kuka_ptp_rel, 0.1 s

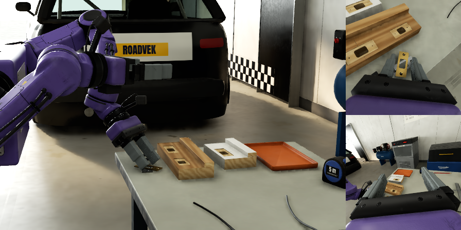R joints 139 125 75 144 95 48 -22, 411 -308 1148, 85 52 -7, 52 -85 1, 94. L joints 117 23 59 127 32 54 75, 441 -51 870, 54 -44 -72, -63 -77 -1, 42. Torso joints 657. Camera 267 -1461 1316, 16 96 -22, 99 -16 1

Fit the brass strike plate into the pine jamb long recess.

R: PTP_REL {A1 -0.01, A2 -0.03, A3 0.00, A4 0.01, A5 -0.03, A6 -0.02, A7 0.05}
L: PTP_REL {A1 -0.04, A2 0.06, A3 -0.02, A4 0.04, A5 -0.14, A6 -0.01, A7 0.06}
L: GRIP(2.2)
